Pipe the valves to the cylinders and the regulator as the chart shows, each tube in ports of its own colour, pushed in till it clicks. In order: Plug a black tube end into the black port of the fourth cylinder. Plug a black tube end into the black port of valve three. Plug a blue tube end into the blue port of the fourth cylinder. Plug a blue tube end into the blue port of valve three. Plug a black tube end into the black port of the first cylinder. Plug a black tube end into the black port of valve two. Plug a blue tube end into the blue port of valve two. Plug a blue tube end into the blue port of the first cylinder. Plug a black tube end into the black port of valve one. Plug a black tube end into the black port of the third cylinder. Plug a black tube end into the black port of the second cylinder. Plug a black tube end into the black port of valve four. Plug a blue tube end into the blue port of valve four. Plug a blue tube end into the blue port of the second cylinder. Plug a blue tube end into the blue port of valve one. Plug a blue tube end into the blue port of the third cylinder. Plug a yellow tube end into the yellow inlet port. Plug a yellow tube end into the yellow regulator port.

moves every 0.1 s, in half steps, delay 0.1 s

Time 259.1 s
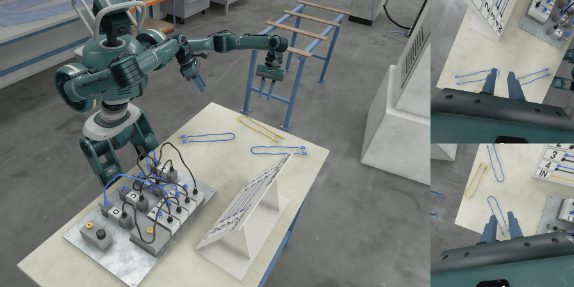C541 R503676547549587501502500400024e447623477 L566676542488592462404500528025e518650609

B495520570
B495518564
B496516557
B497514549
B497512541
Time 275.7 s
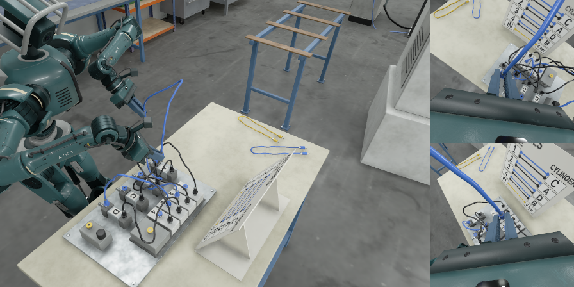C541 R468674428556575536555499417011e368654383 L444676489564577493489500401011e415629566

B469469513
B472471512
B474473512
B477476511
B480480509
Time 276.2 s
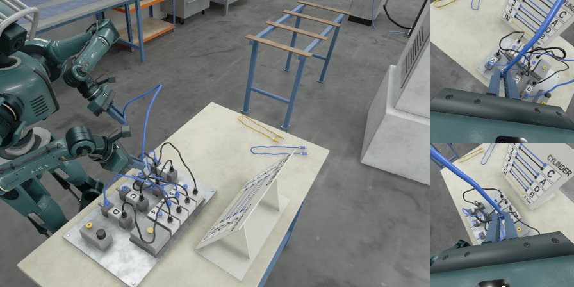C541 R456674419554575539559499419011e359654369 L430676478564577496494500400011e398629554

B484483507
B487487506
B490490504
B494494502
hold
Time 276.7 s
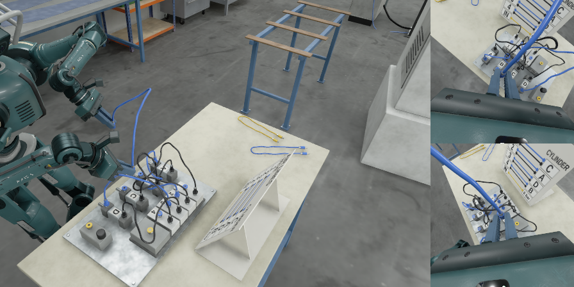C541 R451674414553575540561499421011e356654363 L423676473564577498496500400011e391629549

hold
hold
hold
hold
hold
